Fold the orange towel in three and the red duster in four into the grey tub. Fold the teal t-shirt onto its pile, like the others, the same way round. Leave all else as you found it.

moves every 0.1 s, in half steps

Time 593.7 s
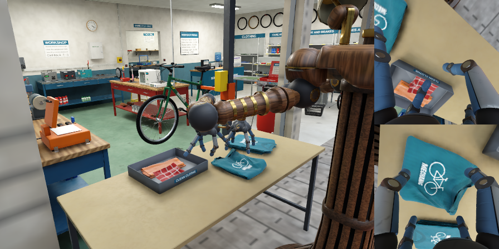C517 R583662640500600500468500595186t500399683i604500680m500604681r395500681e675580688 L524642572500600500552500415050t500535679i646500658m500465679r356500660e512564469

Rt500490496m500506498r495500498
Rt500494497
hold
R504508498500506500500t500500499
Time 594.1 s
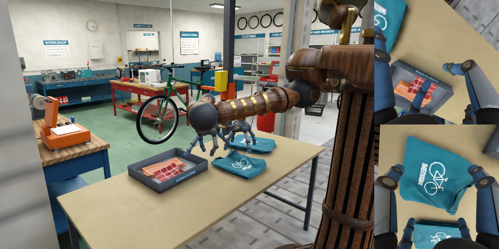C517 R583662640500600500468500595196t500388679i610500679m500609679r391500679e675580688 L524642572500600500552500415050t500535679i646500658m500465679r356500660e512564469

R505520497500514500500t500502500
R507534496500522500500
R510546497501530502500e507532492
R509552496501534502500
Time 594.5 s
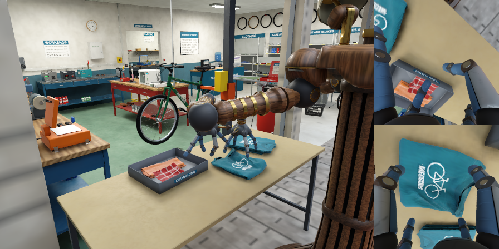C517 R584669639500600500484500599196t500390678i610500679m500609679r390500679e676586687 L523642572500600500552500415050t500535679i646500658m500465679r356500660e512564469

R507550496501534502500
R504550498499526503500
R504552500500514500500e501530488 L502498499
R504548500500506500500e497522490
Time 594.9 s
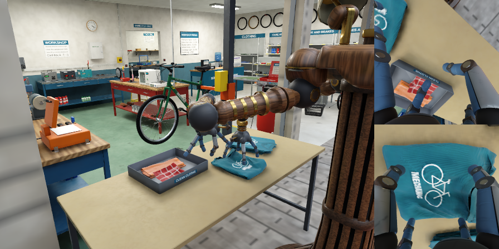C517 R585681639500600500503500600196t500390678i610500679m500609679r390500679e677594684 L524642572500600500552500415050t500535679i646500658m500465679r356500660e512564469

R502542499501504502500e499522489
R502534499501504502500e500520491
R504524500e498514492
R503514501e498506496
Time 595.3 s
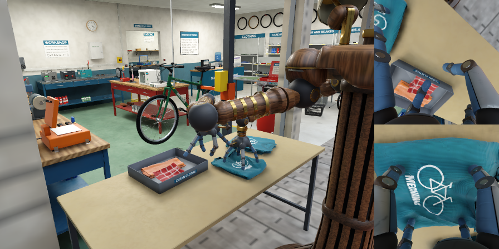C517 R585689639500600500506500600196t500390678i610500679m500609679r390500679e677598682 L523642572500600500552500415050t500535679i646500658m500465679r356500660e512563469

Re496504497
hold
hold
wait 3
R504500500
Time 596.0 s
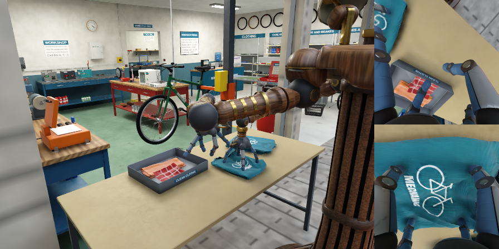C517 R584690639500600501506500600196t500390678i610500679m500609679r390500679e677598682 L523642572500600500552500415050t500535679i646500658m500465679r356500660e512564469

hold
hold
R503498501
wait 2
R503502501
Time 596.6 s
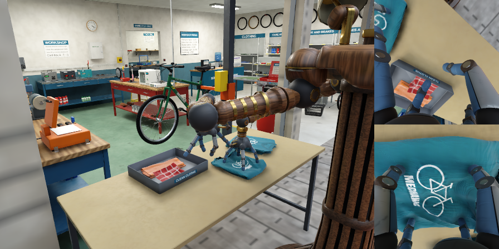C517 R585690639500600500506500600196t500390678i610500679m500609679r390500679e678598682 L523642572500600500552500415050t500535679i646500658m500465679r356500660e512564469

R502504499
R504506498
Ri499500500
R503502501
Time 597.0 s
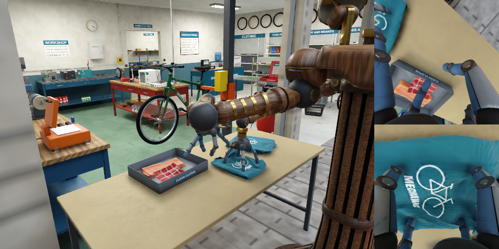C517 R585691639500600500506500600196t500390678i610500679m500609679r390500679e678599682 L523642572500600500552500415050t500535679i646500658m500465679r356500660e512564469

R503504501
hold
R502502499
R502502499m500501500
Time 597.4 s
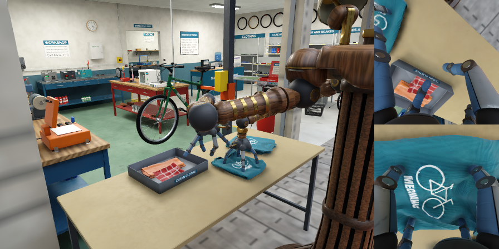C517 R585692639500600501506499600196t500390678i610500679m500609679r390500679e678599682 L523642572500600500552500415050t500535679i646500658m500465679r356500660e512564469

R503504501
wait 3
Rr500500501
hold
hold
Ri499501500
hold
hold
Rm500499500
Rr500499499
hold
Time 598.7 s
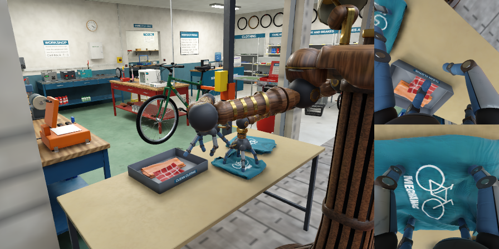C517 R585692639500600501506499600196t500390678i610500679m500609679r391500679e678600682 L523642572500600500552500415050t500535679i646500658m500465679r356500660e512564469

hold
hold
hold
hold
Rm500501499r500501500
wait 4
Ri500500501m500500501
hold
hold
Ri499500500
Rr500499501
Ri499500500m500499500
hold
Rr501500500
R504502498i499500500
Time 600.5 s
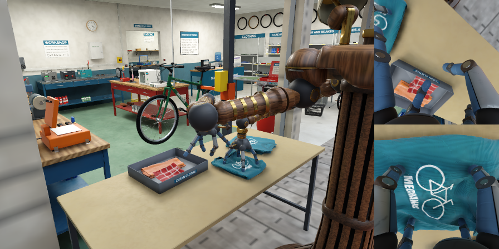C517 R585692639500600501506499600196t500390678i610500679m500609679r391500679e678600682 L523642572500600500552500415050t500535679i646500658m500465679r356500660e512564469

R504504498
R502504499
hold
R503502501
hold
R504504498
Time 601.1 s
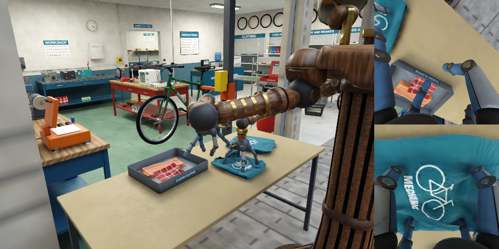C517 R585693639500600501506499600196t500390678i610500679m500610679r390500679e678600682 L523642572500600500552500415050t500535679i646500658m500465679r356500660e512564469

hold
hold
hold
R503502501
hold
Ri498501501
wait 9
Ri498500501
hold
hold
hold
hold
Rr500499499
hold
Ri497501501
hold
R504504498499502498500r500500501
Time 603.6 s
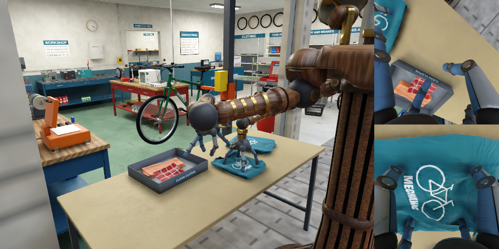C517 R585693639499600501506499600196t500390678i609500679m500610679r390500678e678600681 L523642572500600500552500415050t500535679i646500658m500465679r356500660e512564469

hold
Rm500500501
R503502501
Ri498501501
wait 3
Rr501500501
Rm500499500
hold
Rm500499499
hold
hold
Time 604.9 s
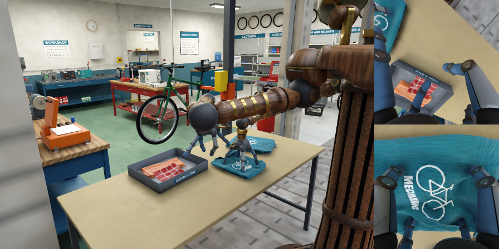C517 R585693639500600501506499600196t500390678i610500679m500610678r390500679e678600681 L523642572500600500552500415050t500535679i646500658m500465679r356500660e512564469

Rr501499500
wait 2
Rr501500499
R506504499497498499500
R510504497497496499500
R514506493499490498500
R516506492499482498500m500499501r499500500
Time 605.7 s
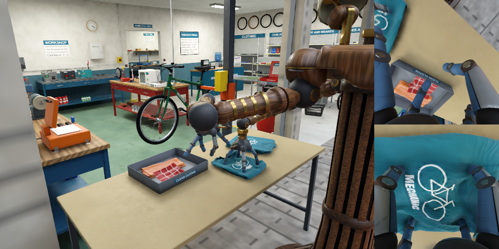C517 R586694639500600500502500600196t500390678i611502679m500610678r392500678e679600682 L523642572500600500552500415050t500535679i646500658m500465679r356500660e512564469

R517504494499476498500i496498501
R517506494499474498500
R517506494496474497500i495497501
R516506492496474497500t500500501r499501501
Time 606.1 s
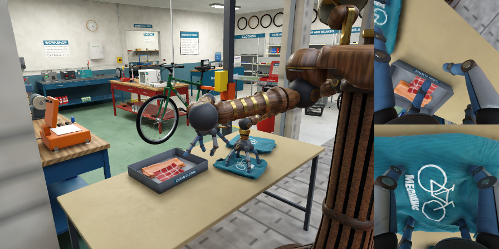C517 R589694638499600500484500599196t500390678i611502678m499611678r390499678e680599683 L523642572500600500552500415050t500535679i646500658m500465679r356500660e512564469

R514508493499472498500i495497502m501498502
R513508496499472498500i496497502r500501501
R513506496498472496500i496496502m502497501
R512508497498472496500m502497501
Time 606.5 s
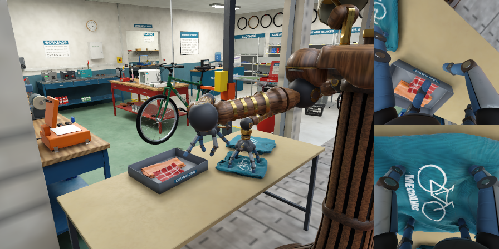C517 R591694637500600500466500594196t500390679i610501678m499611679r390499679e681597684 L523642572500600500552500415050t500535679i646500658m500465679r356500660e512564469

R509508496499472498500m502497501
R509508496499472498500r501502500
R510508497498472496500t500500499
R508508498498472496500i495497502m502497500
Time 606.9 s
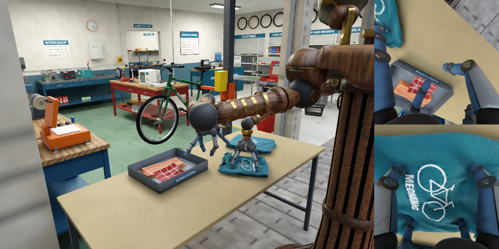C517 R592694637499600500448500586196t500390679i610500678m500610679r390500679e681595685 L523642572500600500552500415050t500535679i646500658m500465679r356500660e512564469

R507508496499472498500
R507508496499472498500
R508510498498470496500
R508508498498470496500
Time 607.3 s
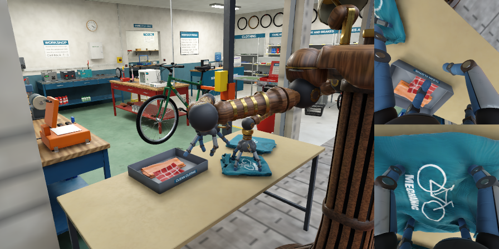C517 R593694636499600499433500574196t500390678i610500679m500609679r390500679e680593686 L523642572500600500552500415050t500535679i646500658m500465679r356500660e512564469

R506508499501472497500m502499501
R505508497501472497500t500501501
R505508497499472498500m502499501
R505508497499472498500
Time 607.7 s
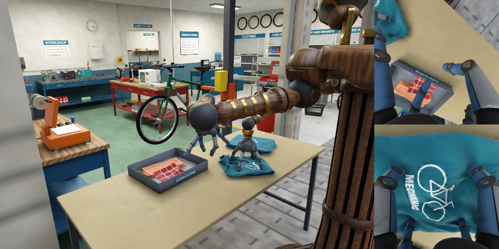C517 R593694636499600499420500560196t500390679i610500679m500610679r390500679e680591686 L523642572500600500552500415050t500535679i646500658m500465679r356500660e512564469

R506508499501472497500i496497502r502501500
R505508497501474497500
R504508498501478497500
R504508498501484497500
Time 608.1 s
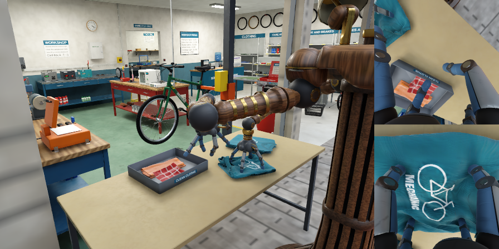C517 R594694636499600499411500545196t500390679i610500679m501610679r391500678e679589687 L523642572500600500552500415050t500535679i646500658m500465679r356500660e512564469

R504508498501488497500m501499500
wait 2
Ri495498502r500501501
hold
Rm500499501
hold
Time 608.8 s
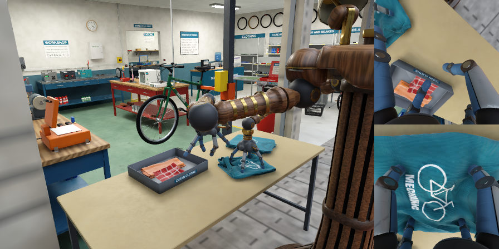C517 R593694636499600499409500542196t500390679i610500679m500610679r390500679e678588687 L523642572500600500552500415050t500535679i646500658m500465679r356500660e512564469

R506508499501498497500t500500499
hold
Ri496498501r501501500
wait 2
R504508500501494497500
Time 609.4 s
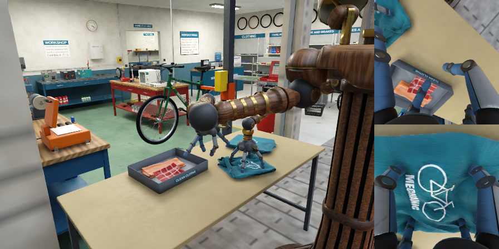C517 R594694636499600499409500542196t500390678i610500679m500610679r391500679e679588687 L523642572500600500552500415050t500535679i646500658m500465679r356500660e512564469

R504508500501488497500
R504508500501480497500t500499501
R504508498501474497500r500501500
R504508498501470497500t500500501
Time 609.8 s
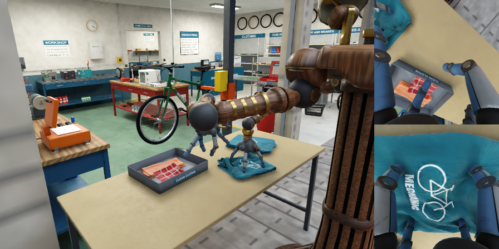C517 R594694636499600499405500531196t500389679i609500679m499610679r390500679e678587687 L523642572500600500552500415050t500535679i646500658m500465679r356500660e512564469

R504508500501470497500m501498500
R504508500501470497500
R504506498501470497500m502498500
R504508498501470497500m502498501
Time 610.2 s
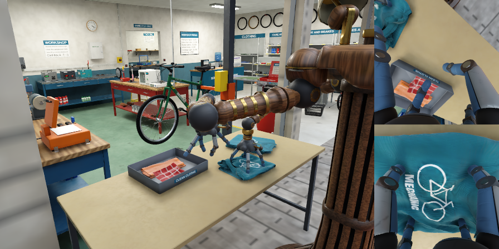C517 R594694636500600499401500511196t500390679i609500679m499609678r390500679e676585688 L523642572500600500552500415050t500535679i646500658m500465679r356500660e512564469

R504508500504470498500t500501500r501501501
R506506499504470498500
R505508497501470497500
R504508498501470497500i497497502m502499501
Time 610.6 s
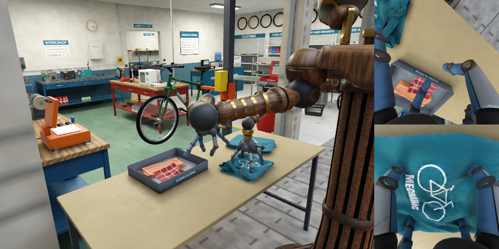C517 R594694636500600499401500490196t500391679i609500679m500609679r390500679e675582688 L523642572500600500552500415050t500535679i646500658m500465679r356500660e512564469

R504508500502470499500
R504508500502470499500
R504506500504470498500r502501500
R504508498504470498500i496498501
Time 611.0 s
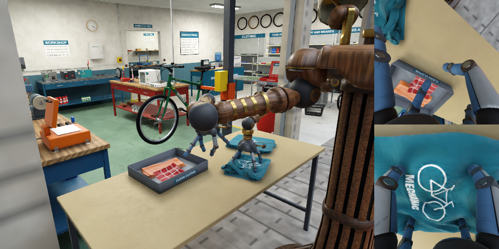C517 R594694636500600499405500470196t500391679i610500679m500610679r390500679e674580688 L523642572500600500552500415050t500535679i646500658m500465679r356500660e512564469

R504508498501470497500
R505508497502470499500t500500499
R505508496502470499500m501498500r500501500
R505508496502470499500
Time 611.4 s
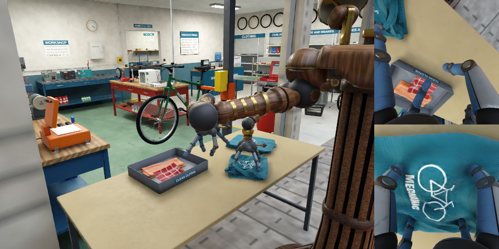C517 R594694636501600499413500451196t500391678i609500679m500610679r391500679e672578688 L523642572500600500552500415050t500535679i646500658m500465679r356500660e512564469

R505508496504470498500
R504506494504470498500i497497501
R504508494502470499500t500500501r501501501
R504508494502470499500
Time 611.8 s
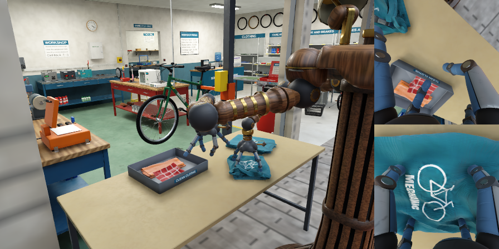C517 R594694635501600499425500434196t500390678i609500679m500609679r390500678e670577688 L523642572500600500552500415050t500535679i646500658m500465679r356500660e512564469

R503508492502470499500m501499501r501501501
R504508489502470499500i498498501
R504506489502470499500
R504508489502470499500
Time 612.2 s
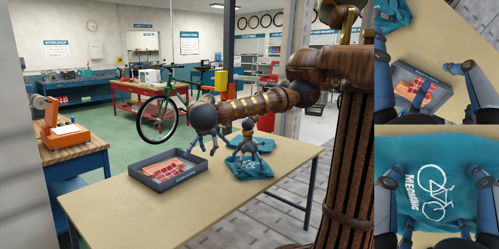C517 R594694633501600499440500420196t500390679i609500679m500609679r390500679e668575687 L523642572500600500552500415050t500535679i646500658m500465679r356500660e512564469

R504508489502470499500
R503508487502470499500m501499500
R502508486500470500500i498498500r502502501
R500506482500470500500
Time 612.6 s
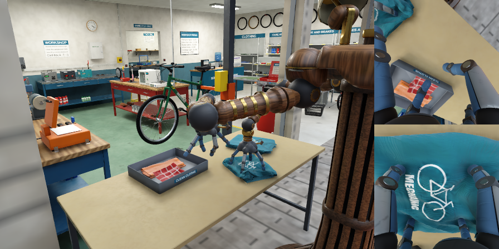C517 R593694631501600499458500409196t500390679i609500679m500609679r390500679e665574687 L523642572500600500552500415050t500535679i646500658m500465679r356500660e512564469

R501508479503470501500m502500500
R500508478503470501500
R497506477500470500500i499499501
R497508477500472500500
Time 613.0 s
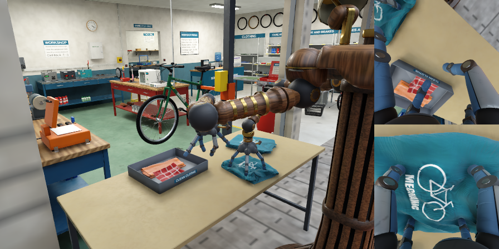C517 R592694626501600500477500403196t500390679i610499678m500609679r390500679e661573685 L523642572500600500552500415050t500535679i646500658m500465679r356500660e512564469

R498508479502474499500m501501500
R500506482502478499500
R501508484500482500500
R502508490500488500500r501502500
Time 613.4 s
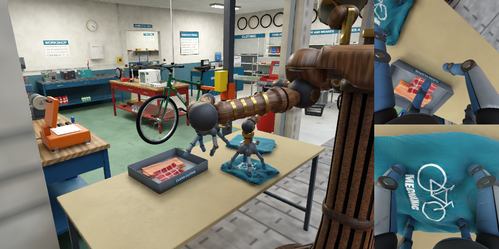C517 R591694622501600500492500400196t500390679i610499678m500610679r390500679e658572683 L523642572500600500552500415050t500535679i646500658m500465679r356500660e512564469

hold
hold
Ri497500502
Rt500501500
Rm500501500
Ri496500501
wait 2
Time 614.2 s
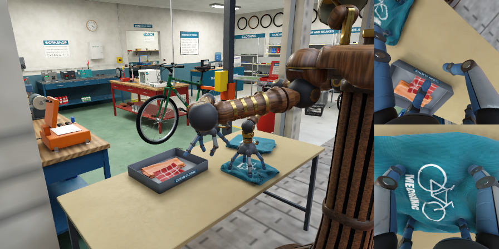C517 R591694622502600500494500400196t500390679i610500679m500610679r390500679e657572683 L523642572500600500552500415050t500535679i646500658m500465679r356500660e512564469

hold
hold
Rm501500500
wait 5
Rm500499500
hold
hold
hold
Ri496499502
hold
hold
hold
Rm501500501
hold
Ri496499501
Rt500500501
Rm501500500
hold
Rm501500499
hold
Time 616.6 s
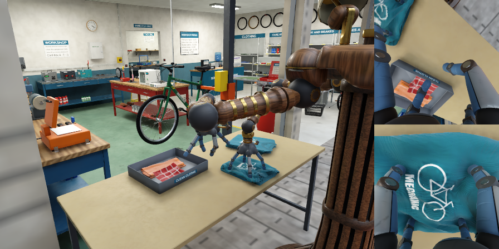C517 R591694622502600500494500400196t500390680i610500679m500609679r390500679e657572683 L523642572500600500552500415050t500535679i646500658m500465679r356500660e512564469

R502498499500500500500t500501500i497500501
R502488499501498502500
R504478498501494502500t500501499
R504460498501492502500t500500499
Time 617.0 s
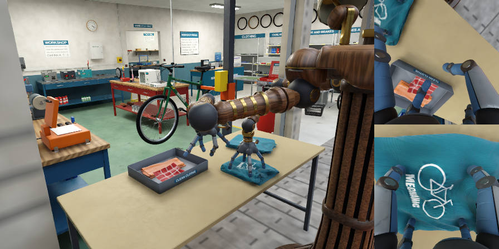C517 R591691622501600500495500400196t500391679i608500679m501610679r391501679e658570684 L523642572500600500552500415050t500535679i646500658m500465679r356500660e512564469

R503442501501490502500i500500501m499500500r500499500
R501436515501482502500t500499500i502500499e508446512
R502440532500472500500e513440514
R501448551500466500500r499499500
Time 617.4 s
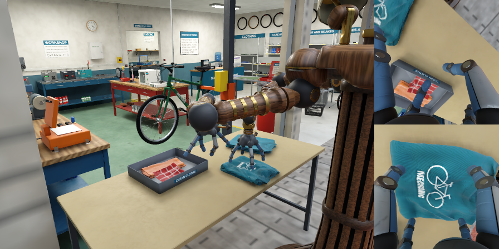C517 R591679626500600501509501400196t500390679i608500679m500610679r391501679e660559687 L523642572500600500552500415050t500535679i646500658m500465679r356500660e512564469

R500454564500464500500
R501464566500464500500i501500500
R502476564500464500500
R503484556500466500500
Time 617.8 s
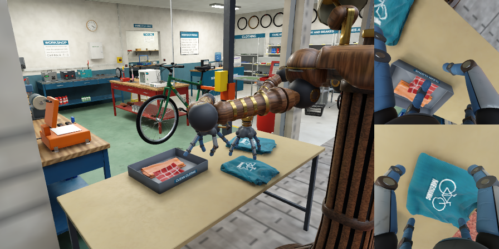C517 R591671640500600500537500407196t500390679i610500679m500610679r390500679e668550690 L523642572500600500552500415050t500535679i646500658m500465679r356500660e512564469

R501488553500470500500e516480505
R502492541500476500500
R502496532500482500500
R503498519500490500500
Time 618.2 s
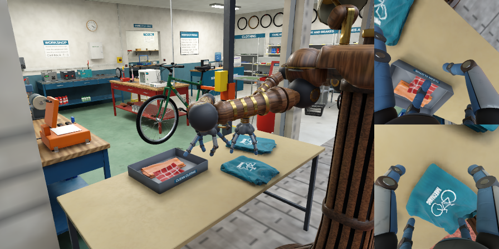C517 R591669649500600500554500416196t500390679i610500679m500610679r390500679e672547691 L523642572500600500552500415050t500535679i646500658m500465679r356500660e512564469

hold
hold
hold
Ri503500499r497500499
Ri513500494r486500494
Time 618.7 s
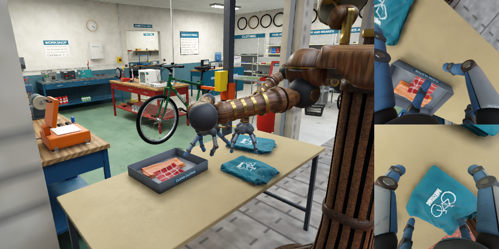C517 R591669650500600500555500417196t500390679i610500679m500610679r389500679e672547692 L523642572500600500552500415050t500535679i646500658m500465679r356500660e512563469

Ri524500488r483500492
Ri524500487r479500489
Ri522500486r480500487
Ri514500489r484500489
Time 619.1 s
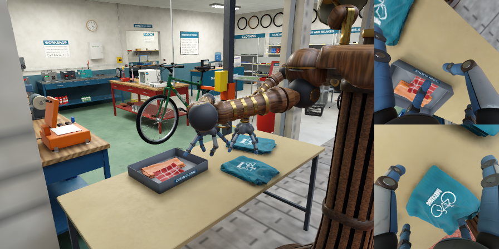C517 R591669650500600500555500417196t500390679i637500665m500610679r366500667e672547692 L523642572500600500552500415050t500535679i646500658m500465679r356500660e512563469

Ri509500493r488500490
hold
Rt500501500m500498500 Lt500501499m500499500
R504500503500498500500t500507500m500493500 L504500505500498500500t500505499m500495500
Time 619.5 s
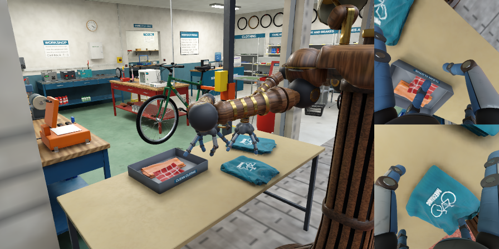C517 R591669650500600500555500417196t500391679i644500660m500609679r355500658e672547692 L523642572500600500552500415050t500535679i646500658m500465679r356500660e512563469

R503500505500496500500t500512500m500488500 L504502513500494500500t500505500
R502500508500494500500t500511500m500488500 L507504523500490500500
R501500511500492500500t500508500m500488500 L509506531498486501500
R502500513500490500500t500506500m500488500 L508508534498486501500
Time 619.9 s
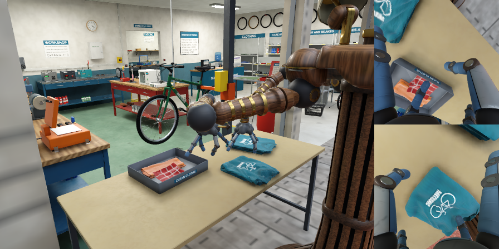C517 R591669652500600500559500419171t500404679i644500659m500595679r354500658e673547692 L524643577500600500558500419059t500539679i646500658m500460679r356500660e511565474

R502500513500490500500t500505500m500488500 L508508534500486500500
R503500512501492502500t500506500m500488500 L509508531502486499500
R503498510501492502500t500507500m500488500 L511508530501486502500
R503500510500490500500t500508500m500488500 L511508532501486502500
